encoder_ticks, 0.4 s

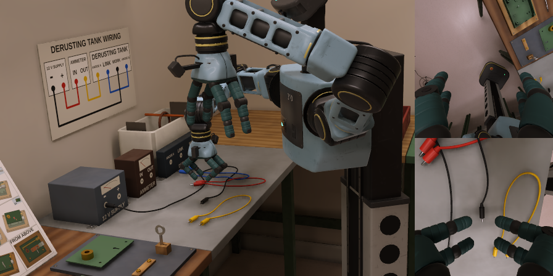R joints 78 77 -91 138 79 -83 -81, 327 -243 72, 0 1 -100, -79 61 1, 29, tips 19 -23 109, 19 22 109, -19 23 109, -19 -23 109. L joints 169 64 -134 99 -56 115 -35, 362 360 408, 0 0 -100, 43 -90 0, 112, tips 19 66 131, 19 -66 131, -19 -66 131, -19 66 131. Torso joints 683. Base. Camera 506 1359 664, -12 -96 -27, -99 14 -7
2940,2926,1008,3617,2947,1103,1129,29,19,-23,109,19,22,109,-19,23,109,-19,-23,109,3970,2772,524,3171,1410,3361,1652,112,19,66,131,19,-66,131,-19,-66,131,-19,66,131,683,0,0,2048

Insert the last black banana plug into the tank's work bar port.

2869,2947,959,3600,2848,1176,1132,29,19,-24,109,19,23,109,-19,23,109,-19,-23,109,3970,2772,524,3171,1410,3361,1652,112,19,66,131,19,-66,131,-19,-66,131,-19,66,131,683,0,0,2048
